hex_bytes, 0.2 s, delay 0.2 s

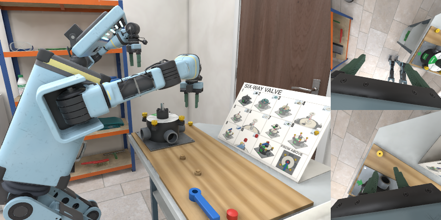R 129 297 1111, 0 100 1, 92 0 -40, 43. L -189 97 1372, 0 100 0, 48 0 -88, 110. Base. Camera 442, -1 28 96, 100 3 0

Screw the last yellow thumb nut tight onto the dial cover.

8008008008008008009D18008008008008008000008638AC800
